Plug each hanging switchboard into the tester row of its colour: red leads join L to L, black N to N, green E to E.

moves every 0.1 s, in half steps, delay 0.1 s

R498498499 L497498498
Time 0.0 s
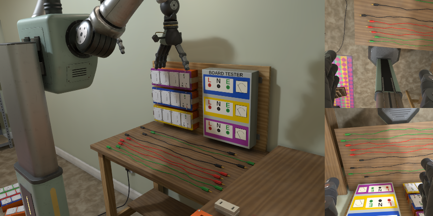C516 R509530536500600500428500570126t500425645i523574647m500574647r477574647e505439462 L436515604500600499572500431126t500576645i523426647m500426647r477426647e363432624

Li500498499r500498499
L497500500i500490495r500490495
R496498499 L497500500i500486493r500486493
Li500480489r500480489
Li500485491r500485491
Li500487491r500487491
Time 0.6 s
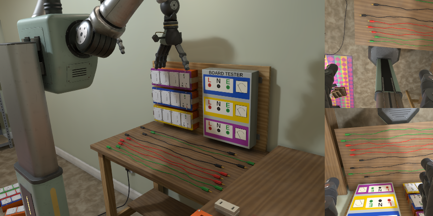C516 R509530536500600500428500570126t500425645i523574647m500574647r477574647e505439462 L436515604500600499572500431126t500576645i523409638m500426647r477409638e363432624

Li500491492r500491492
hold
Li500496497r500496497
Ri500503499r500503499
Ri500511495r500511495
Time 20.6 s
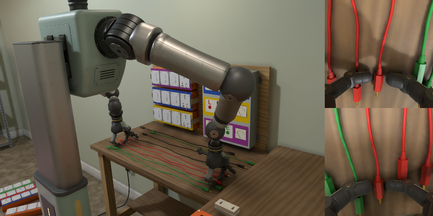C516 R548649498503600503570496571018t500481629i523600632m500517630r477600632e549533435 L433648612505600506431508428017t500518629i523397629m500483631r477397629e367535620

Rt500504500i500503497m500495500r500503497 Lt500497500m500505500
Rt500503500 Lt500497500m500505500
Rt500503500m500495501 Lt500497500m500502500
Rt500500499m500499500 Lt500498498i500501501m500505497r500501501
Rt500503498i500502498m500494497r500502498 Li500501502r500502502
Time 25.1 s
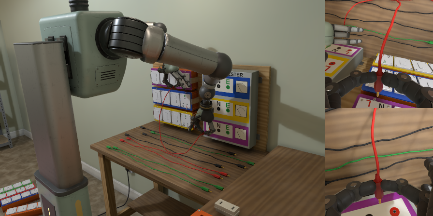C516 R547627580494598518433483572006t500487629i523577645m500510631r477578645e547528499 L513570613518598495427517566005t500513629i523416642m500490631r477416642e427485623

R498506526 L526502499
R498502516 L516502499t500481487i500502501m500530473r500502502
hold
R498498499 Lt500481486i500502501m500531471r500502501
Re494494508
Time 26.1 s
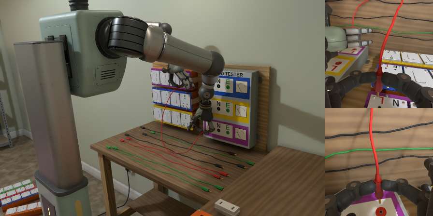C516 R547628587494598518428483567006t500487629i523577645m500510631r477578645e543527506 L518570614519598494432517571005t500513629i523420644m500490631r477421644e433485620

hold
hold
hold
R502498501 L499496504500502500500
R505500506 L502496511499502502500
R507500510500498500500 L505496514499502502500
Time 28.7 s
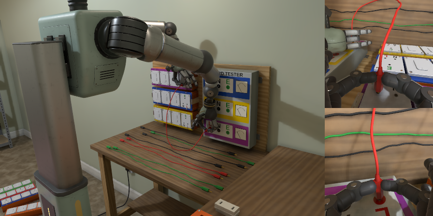C516 R553628593493598518427483566005t500487629i523577645m500510631r477578645e535526517 L524569621518598493433517572005t500513629i523422645m500490631r477422645e439485616

R493500490509502494500 L492502494506498492500m500499500r500499500
R488502486513502490500t500499500m500501500 L490502490511496488500t500501500m500499500
R488504486514502488500t500498500m500501500 L490504487512496487500t500502500m500499500
R488504489513502490500t500495500m500504500 L490504487511498488500t500505500m500496500
R490504490509504492500t500494500m500504500 L491502488510498490500t500505500i500489494m500494499r500489494
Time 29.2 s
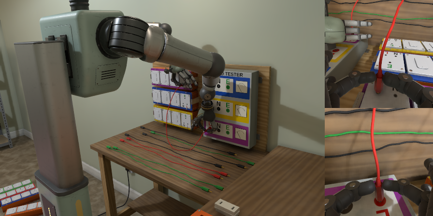C516 R552629592501596527427482566010t500485629i523577645m500513631r477578645e543528506 L523570620526596502433517572009t500515629i523422645m500488631r477421645e432485621

R492504494508502493500t500496500 L495502494506498492500i500483490m500495499r500486492
Rt500499500i500512494r500512493 L497500498t500501500i500484490m500498499r500486492
Rt500501500i500514492r500514492 L498498499501500498500t500499500i500486490r500487491
Rt500502500i500514492m500500499r500514492 Li500490493m500501500r500490492
R500496497t500505500i500517488m500496499r500517488 Lt500496500i500493494m500503500r500492493
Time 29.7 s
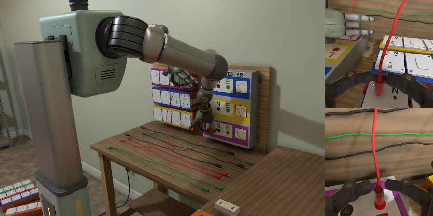C516 R551630591505595531427483566017t500481629i523588640m500516631r477588640e545530501 L522570619531595506433517572017t500518629i523403633m500483630r477403634e428486622

Rt500505500m500494500 Lt500495500m500505500
Rt500505500m500495500 Lr500496496
Rt500504500m500495500 Lt500496500m500505500
Rt500503500m500495500 Lt500497500m500505500
Rt500503500m500495500 Lt500497500m500505500
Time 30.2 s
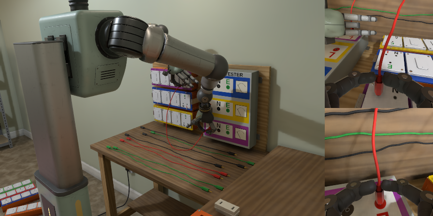C516 R551630591505595531427483566005t500487629i523602630m500510631r477602630e545530500 L522570619531595506433517572007t500513629i523402633m500489630r477401632e428486623

Rt500500499m500498499 Lt500502500m500505500
Rt500505496i500497502m500491494r500497503 Lt500498498i500496497m500504497r500497497
Rt500510494i500494505m500484490r500494505 Lt500493496i500499499m500510494r500499500
Rt500512493i500494505m500482488 Lt500492496i500503503m500511493r500503502
Ri500494505r500494505 Lt500494497i500507505m500508495r500505504
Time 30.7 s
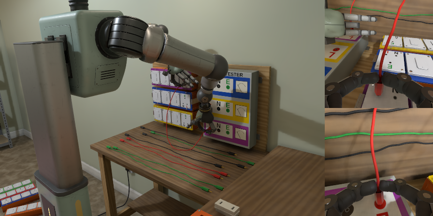C516 R551630591505595531427483566001t500489628i523599632m500507630r477599633e545530500 L522570619531595506433517572002t500513629i523401632m500493630r477402633e428486622

Ri500494505r500494505 Lt500494497i500506505r500506505
Ri500493505r500493505 L501498498i500507505m500508496r500507505e505494496
R500496503i500493504m500482488 L503496500i500507504
R501494506 L506494502t500493496m500509495
R506494509t500511493i500494503r500495503 L508494506t500492495i500506503m500511493r500504502
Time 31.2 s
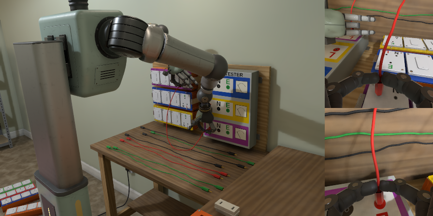C516 R551630591505595531427483566000t500489628i523589640m500507630r477590639e545530501 L522570619531595506433517572001t500512629i523411640m500493630r477411640e429485622

R512494511i500493504m500481487r500495503 L512494511t500490494i500507504m500513492r500504502
R514494515i500493504r500495503 L514494515t500489493i500507504m500514491r500505503
R515494516i500493503r500496502 L515494516t500488493i500507503m500516490r500505503
R515494516 L517496517t500487491m500518488
R517494517 L517496517i500503501
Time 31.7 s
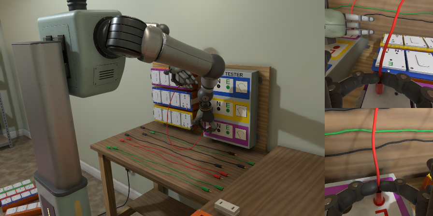C516 R552629592505595530427483566000t500490628i523579644m500507630r477584643e544530503 L524569620530595505433517572001t500512629i523421644m500494629r477417643e431485621

R520494520i500499501r500497501 L519494519t500487492r500501500
R522492521 L520494520
R522492521r500497501 L521494523
R517494517r500497501 L517494517r500502501
R510496510 L508496509
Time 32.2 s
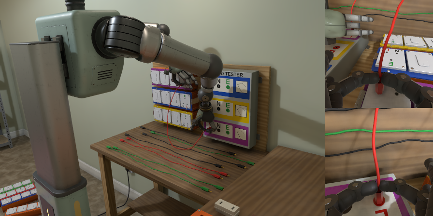C516 R552629592505595530427483566000t500490628i523578645m500507630r477580644e543530505 L524569620530595505433517572001t500512629i523422645m500494629r477419644e432486620

R502498501 L502498501
R497498498 L496500495
R495498494 L495500494
R495498494 L495498494
R496498495500500500500t500510494i500502499m500483489r500502499 Lt500488492i500498499m500516489r500499499
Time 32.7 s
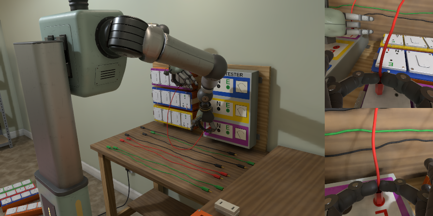C516 R552629592505595531427483566000t500490628i523578645m500507630r477578645e545530502 L524570620531595506433517572000t500512629i523422645m500494629r477421645e430485622

Rt500504497i500511494m500492494r500510495 Lt500494496i500490495m500507495r500490495
R497498498t500496500i500519489m500503499r500519489 L497498498t500502499i500484491m500495500r500485491
Rt500493501i500516490m500508501r500518489 Lt500506500i500481488m500490501r500484490
Rt500493501i500513491m500509501r500513491 Lt500506500i500484489m500490502r500489492
Rt500494501i500509493r500509493 Lt500506500i500489492r500489491
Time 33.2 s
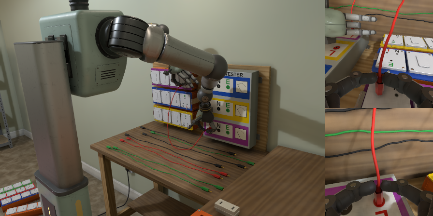C516 R552629592505595531427483566008t500486628i523594636m500512630r477595635e545530501 L523570619531595506433517572009t500515629i523406636m500488630r477406636e429485622

Rt500497500i500507494m500503500r500506495 L498498499t500502500m500497501
Rt500499500
hold
R498496496t500499500i500503497m500501500 L497498498t500501500m500499500
R493494492t500498500i500503497m500502500 L492496494t500502500m500498500
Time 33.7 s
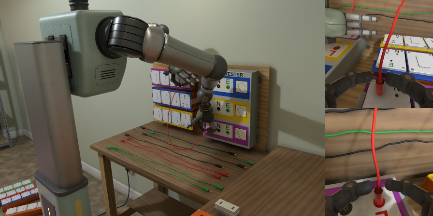C516 R552629592505595531427483566017t500482629i523600631m500516631r477602629e545530501 L523570619531595506433517572017t500518629i523397629m500484631r477397629e429485622

R490492487 L487492488
R484486478 L479484482
R481480469500502500500 L470478480500498500500
R487478461499506502500 L458480489497494500500
R496482455500512503500 L446484502497486500500
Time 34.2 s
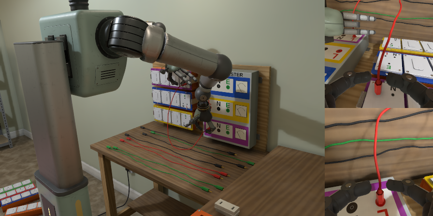C516 R548626587506595531428483567020t500480628i523600631m500518631r477603629e548529496 L518566616531595506432517571020t500520629i523397629m500482631r477397629e426484623

R500486453499522504500e516494465 L435490514496476502500e454494516
R501488451497530508500 L430496521493470502500e451498516
R503488452497534508500 L423502527493466502500e443504517
R502492450495534506500 L419510532493466502500e441510516
R501494451496532505500 L416516533493466502500e441514513
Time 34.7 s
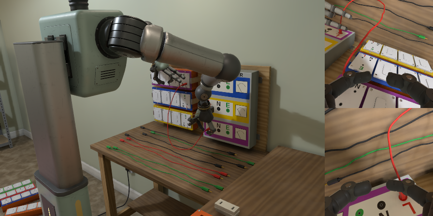C516 R549623574508596528448480583020t500480628i523600631m500518631r477603629e552528485 L499566622527596509416519551020t500520629i523397629m500482631r477397629e411483628

R501496451498534506500 L415522534495466504500e436518512
R504496451497534508500 L414530536495466504500e436522510
R506498452497532508500 L415536534493466502500e439520505
R504500454498532506500 L418544534493466502500
R505500456496532505500 L423550533493466502500
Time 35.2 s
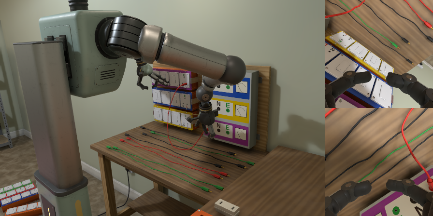C516 R550622560510597522478480596020t500480628i523600631m500518631r477603629e554529475 L476574632522597511404519519020t500520629i523398629m500482631r477397629e391488632

R506502455495532506500 L426558530493466502500
R505506456497532508500 L428562527495468504500
R506508455498534506500 L431568523495466504500
R506508458498534506500 L437572521496466502500
R507510460498532506500 L444576518494466501500e478526496
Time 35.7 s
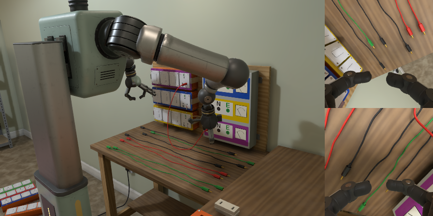C516 R552624548511598516510483598020t500480628i523600631m500518631r477603629e555531468 L456592640515598511402517486020t500520629i523398629m500482631r477397629e377497631

R506512462497532508500 L447580515493466502500
R506518462497534508500 L451584513493466502500
R507520468498534506500 L458584509494466501500
R507522470496532505500 L465582507496466502500
R507524470495534506500 L469582502495466504500
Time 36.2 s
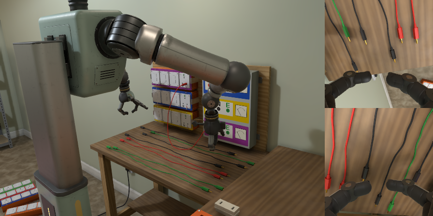C516 R554629539509599511542486590020t500480628i523600631m500518631r477603629e554533462 L443615644510599509412513454020t500520629i523398629m500482631r477397629e372505630

R505528476497534508500 L477576501494466501500
R505530479498532506500 L480574500494466501500e526534499
R503526485499526504500 L487556500496474502500
R503524490499520504500 L493540500497480500500
R502524494 L494532498498488499500
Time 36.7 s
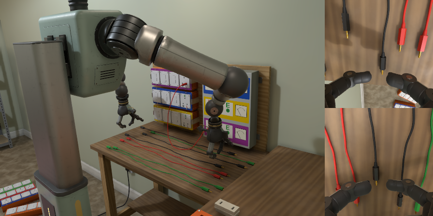C516 R555637533506600506566492574020t500480628i523600631m500518631r477603629e552536460 L438635645505600506429508430020t500520629i523398629m500482631r477397629e377515629

R499520494500502500500e498504509 L496524499
R499512494 L496514499
hold
hold
R498500499 L500498497
R497508500500502500500 L501506496
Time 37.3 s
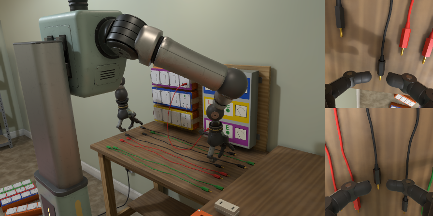C516 R556640533505600506568492573020t500480628i523600631m500518631r477603629e552537461 L437639645505600505431508428020t500520629i523398629m500482631r477397629e378518629

R496518499 L502518494
R496524499 L502524494502498501500
R497524500 L500526493
R497522500501502498500 L501522496
R498518499 L500518497
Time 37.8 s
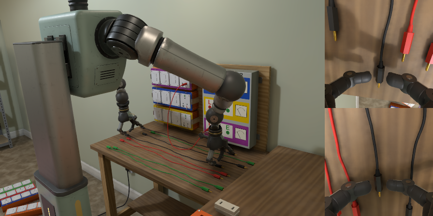C516 R555645533505600506569492572020t500480628i523600631m500518631r477603629e550540462 L438644645505600506432508427020t500520629i523398629m500482631r477397629e381521628

R498512499500500500500 L500512497
R498508499 L500508497
R500504500 L500504497
hold
hold
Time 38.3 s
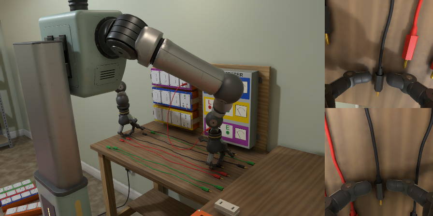C516 R555649533506600506569492572020t500480628i523600631m500518631r477603629e549542463 L438648644505600506432508427020t500520629i523398629m500482631r477397629e382524628

Rt500502501i500502498m500498500 Lt500497500m500502499
Rt500506501m500495500 Lt500494500m500505499
L498498499m500505500
Rt500505500m500495500 Lm500505500
Rt500504500m500495500 Lt500497500m500505500
Rm500495500 Lt500497500m500505500
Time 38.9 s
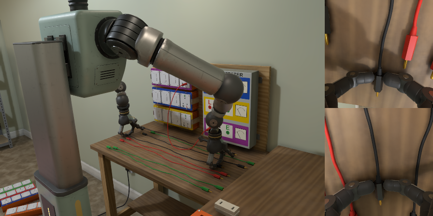C516 R555649533506600506569492572011t500485629i523600632m500514631r477603629e549542463 L438648644505600506432508427011t500515629i523398629m500486631r477397629e382524628

Rt500501498m500495497r500499501 Lt500502500m500501500
Rt500501497i500501499r500497502 Lt500499498i500501501m500505497r500502502
Rt500503497m500494496r500496503 Lt500497498i500502502m500506497r500504503
Rt500504498i500501499m500495498r500496503 Lr500504504
Ri500501499 Li500502502r500504503
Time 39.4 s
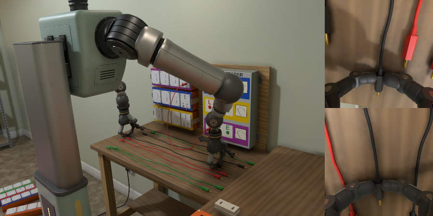C516 R555649533506600506569492572007t500486628i523598633m500511630r477599632e549542463 L438648644505600506432508427007t500514628i523399630m500490630r477400631e382524628

Rr500498502
Rt500503499
hold
hold
R498496499 L500494497
R498490499 L500488497
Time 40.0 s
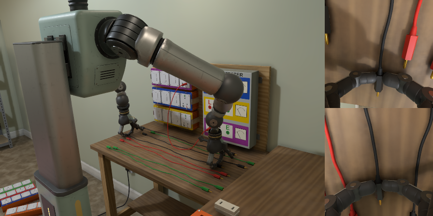C516 R555649533506600506569492572007t500487628i523597634m500511630r477597634e549542463 L438648644505600506432508427007t500514629i523400632m500490630r477403633e382523628

R498480499 L501480498
R498470499i500502498m500494497 L502470497t500496498m500506497r500501501
R497466500500496500500t500504498m500493496r500499501 L512462487501502498500e501480506
R496466502500492500500 L525456476500508497500t500495498i500501501m500508496r500502502
R496466505501482498500t500505497i500502498m500491495r500498502 L534444471501518496500
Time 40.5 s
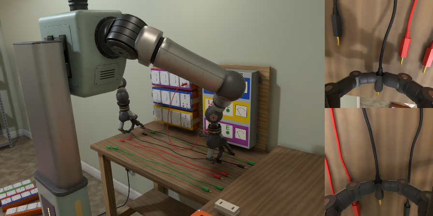C516 R554642534506600506568492573006t500487629i523596635m500511630r477597634e550539462 L440641642506600506431509428006t500514629i523400632m500490631r477403634e380520629

R498462509501472498500 L540430470502528491500t500494497i500502501m500510495r500502502
R499464512501466498500t500506497m500490494r500499500 L540420472503534490500
R498466516502464497500i500503497m500489494r500501499 L539416477503536490500t500493496i500501501m500512493r500502501
R500472517502464497500 L539414481503534490500t500492496i500504503r500501500e489462504
R500474520503466500500t500508496m500487493 L542412484501534488500t500491495m500513492e496458505
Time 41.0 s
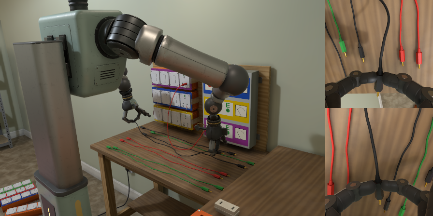C516 R554633538505599509545489589006t500487629i523593637m500510630r477594637e553535462 L451621635516599505415517451006t500514629i523402633m500490631r477406636e376512630

R501476523503466500500 L543410485500534490500i500502502m500514492r500501501
R502480524502466497500t500509495i500504497m500486491r500503498 L543412485502534491500i500502501m500515491
R504482528502466497500m500485490e506484522 L548412486503536490500
R503484527504466498500 L549416487503534490500t500490494i500501501m500516489r500503502
R503486530504464498500t500510494i500502498m500483489r500500499 L552420486501534488500i500502502m500517489r500502501
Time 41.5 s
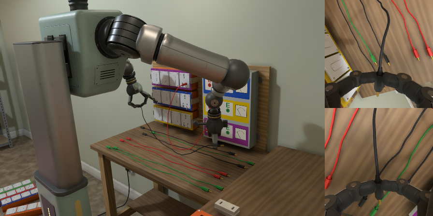C516 R555628545503599513513487598006t500487629i523595636m500510631r477596635e554531466 L464597632527596500405527482005t500513629i523407637m500490631r477407637e375502631

R505488531502466497500 L553426485500536490500
R503490532502466497500t500511493m500482488r500498501 L555434486502534491500t500489493i500499499m500518488r500501501
R505492534501466498500i500502499m500481487r500495504 L558438486503534490500t500488492m500519487r500501501e536470505
R504494535503466500500 L559446481503534490500
R504496535504466498500t500513492m500480486r500495504 L560452482501534488500t500487492m500520486
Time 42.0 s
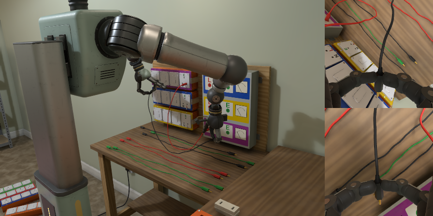C516 R556625554500599516480485597005t500487629i523593637m500510631r477593637e555529473 L479578628535593492408536514005t500513629i523408638m500490631r477410639e381494632

R504498535502466497500i500501499r500498501 L560460482501534488500
R503498537502466497500m500479485r500500499 L562466484503534490500t500486491i500497498m500521484
R501500538502466497500t500514491i500498501m500478484r500501499 L565474483503534490500
R503502540502466497500i500497502r500498501 L563484485501534488500t500486490i500498498m500523483r500501501
R502504541504466498500i500496503m500477483r500497502 L562490484501534488500
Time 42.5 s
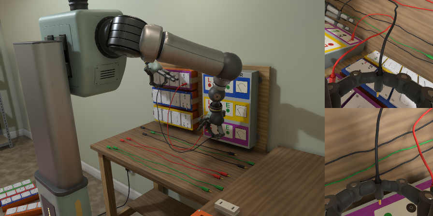C516 R558626565497598517449483584005t500487629i523593637m500510631r477590638e553527483 L497569623540590481422544543005t500513629i523407637m500490631r477410639e394491632

R500506540504468498500t500515490i500495503m500476482r500496502 L558496486503532490500t500485490m500524482r500501500
R500506537502470497500 L548500488503528490500t500484489i500504502m500525481r500499499
R500506530501476498500t500516489i500498501m500475481r500498501 L538504493502522491500i500506504r500499499
R498506526501488498500i500497502m500475480r500498501 L531506495501514496500i500507504m500526480r500502501
R498506523501496498500 L525506496t500483488i500506503m500526479
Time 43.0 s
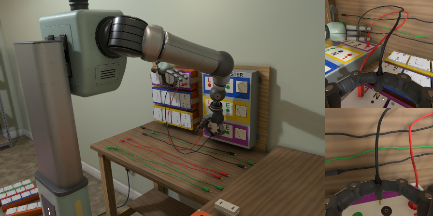C516 R558628576493598518428483567005t500487629i523588640m500510631r477586641e549527495 L511569621541586471440550563005t500513629i523411639m500490631r477410639e407491630

R498502513t500517488i500497502m500474479r500498501 L514502495
L504500495t500482487i500502501m500527478r500504502
Rt500518487m500473477r500498501
R498498496 Li500502501m500528476r500504502
Rt500519486i500499500m500472476r500498501 L498498499t500481486m500529476r500503502
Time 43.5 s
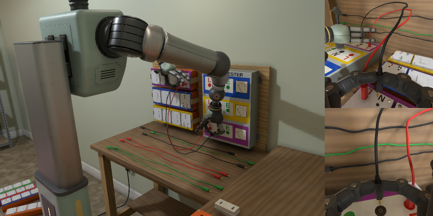C516 R558629579494598518427483567005t500487629i523585642m500510630r477584642e547527499 L514570620541586471441550563005t500513629i523416642m500490631r477415642e411492629

hold
R500498497i500498501m500471475r500498501 Lt500480485i500502501m500530474r500502501
Rt500520485i500497501m500470474
R498498496 Lt500480484i500502501m500531472r500502501
R498498496i500497501m500469472r500498501
Rt500521484i500498501
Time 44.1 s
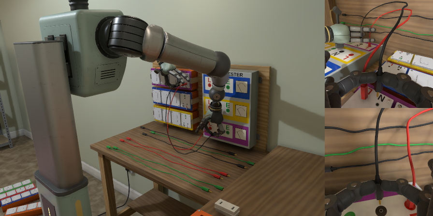C516 R558629578494598518428483567005t500487629i523581643m500510630r477581643e547527499 L514570620541586471441550563005t500513629i523419643m500490631r477419644e411492629

Lt500479483i500502501m500532470r500502501
Rt500522483i500498501m500468470r500498501
hold
Lt500478483i500502501m500533470r500502500
R498498499 L498496499
R500498503 L499496502e511488496
R502496504499498502500 L502494504499502502500e515488496
R504496505e489490524 L504494505e521498495
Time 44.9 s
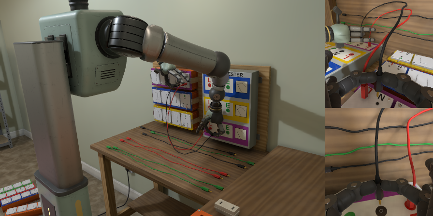C516 R558629579494598518428483567005t500487629i523579644m500510630r477579644e547527500 L514569621541586471441550563005t500512629i523422644m500490631r477423645e411491629

R504498505e489492519 L504496505
R505498504 L502498504
R503498502 L502498504499500502500
R505496504 L505498504
R504498505 L506498505
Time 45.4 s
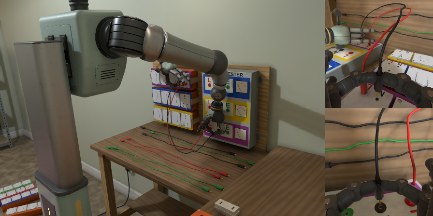C516 R560629581493598518427483566005t500487629i523579644m500510630r477579644e545526503 L516569623540586469440550563005t500512629i523422645m500490631r477422645e414490628

R505498504 L505500504
R506498505 L505498506
R506498505 L506498505
R506498505 L506498505
R507498508 L507498508
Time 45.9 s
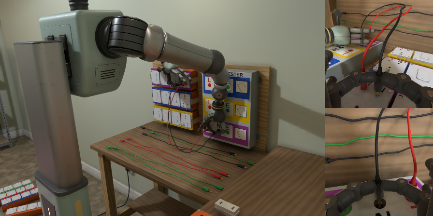C516 R562629583493598518427483566005t500488629i523579644m500510630r477579644e543526507 L518569625540586469440550563005t500512629i523422645m500490631r477422645e417490628

R507498508 L507498508
hold
R505498504
hold
hold
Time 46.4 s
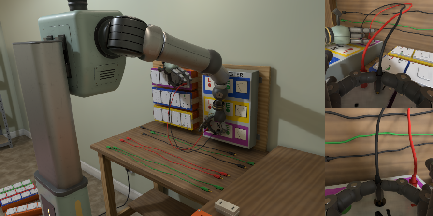C516 R562629583493598518427483566005t500488629i523579644m500510630r477579644e542526509 L519569626540586469440550563005t500512629i523422645m500490631r477422645e419490627

hold
R503498502t500519486i500499501m500471476r500499501 Lt500481485m500530474
R501500498503500500500t500508495m500486492 L498500499501500498500t500492495m500515491
R496500495506502495500t500499500i500500499m500499500r500500499 L495500494506496495500t500501500m500501500
R492500491510504490500i500500499m500501500r500500499 L491500488510492490500m500499500
R490502487513502490500t500499500 L490500487512490487500t500501500
R488504489513502490500t500499500i500501500m500501500r500501500 L491502486511492488500t500501500m500499500
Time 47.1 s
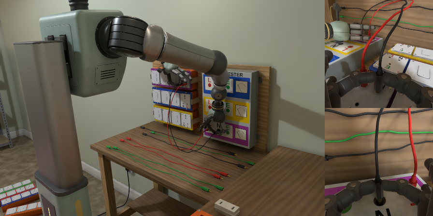C516 R562629583497598522427483566007t500486629i523578645m500511631r477578644e546527502 L518569625544586474440550563006t500513629i523422645m500489632r477422645e413491629

R490504490512504491500t500497500m500502500 L494502488510492490500t500503500i500497499m500498500r500497499
R492504491510502493500t500495500m500504500 L496502492507492490500t500506500i500492496m500495500r500492496
Rt500495500m500505500 L499500494t500505500i500487493m500496499r500487493
Rt500498500i500509496m500503500r500509496 L500498497501500498500t500502500i500486492r500486492
Ri500514492m500501500r500514492 Li500487491r500484490
